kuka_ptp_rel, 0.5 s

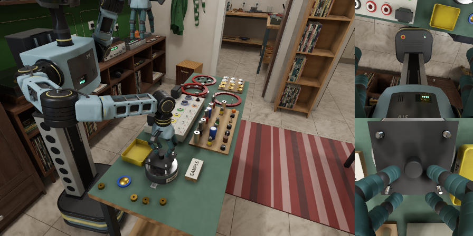R joints 95 40 -103 82 -85 82 50, 545 -218 114, -1 0 -100, -99 17 0, 28, tips 18 -22 132, 19 22 131, -19 22 131, -19 -22 131. L joints 154 -6 -128 47 -18 111 -46, 412 0 510, 0 0 -100, 0 -100 0, 112, tips 19 66 131, 19 -66 131, -19 -66 131, -19 66 131. Torso joints 675. Base. Camera 702 -811 680, -14 82 -56, 98 19 3

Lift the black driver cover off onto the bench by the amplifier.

R: PTP_REL {A1 -0.58, A2 -0.25, A3 -0.17, A4 -0.32, A5 -0.28, A6 -0.59, A7 -0.03}
R: GRIP(17.0)
R: SET_thumb({thumb_x 0.0, thumb_y 7.3, thumb_z -0.2})
R: SET_index({index_x 0.0, index_y -3.7, index_z -0.5})
R: SET_middle({middle_x 0.0, middle_y -5.4, middle_z -0.1})
R: SET_ring({ring_x 0.0, ring_y 5.3, ring_z -0.1})
L: PTP_REL {A1 -0.03, A2 -0.04, A3 0.00, A4 -0.07, A5 -0.01, A6 0.02, A7 -0.01}
